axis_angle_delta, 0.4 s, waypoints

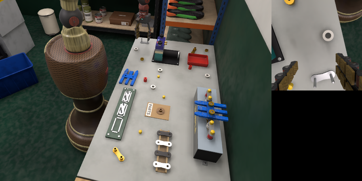R 416 298 895, 0 -1 -100, -96 29 0, 78. Base. Camera 562 -970 1623, -11 69 -72, 99 16 0

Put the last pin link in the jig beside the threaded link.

position: 0.4 8.7 -0.7; rotation: 0.04 -0.01 1.00 12.5
base: 0.0 0.0 0.0
